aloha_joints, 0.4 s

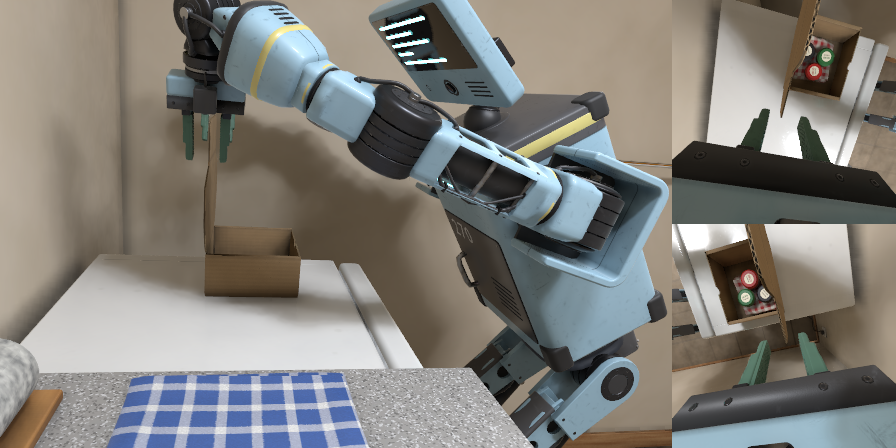R joints 139 21 -78 46 103 -107 -58, 640 -192 1117, 1 25 -97, 100 0 1, 40. L joints 137 11 -71 43 98 -107 -52, 639 105 1119, 1 -26 -96, -100 0 -1, 40. Torso joints 351. Base. Camera 576 923 1225, -18 -95 -25, -98 16 9
[2.395, 0.190, -1.242, 0.749, 1.710, -1.867, -0.904, 0.37, 2.427, 0.370, -1.358, 0.810, 1.801, -1.874, -1.016, 0.37, 0.351, 0.000, 0.000, 0.000]

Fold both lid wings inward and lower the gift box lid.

[2.322, 0.245, -1.288, 0.911, 1.725, -1.768, -0.822, 0.37, 2.354, 0.430, -1.384, 0.978, 1.808, -1.773, -0.941, 0.37, 0.352, 0.000, 0.000, 0.000]
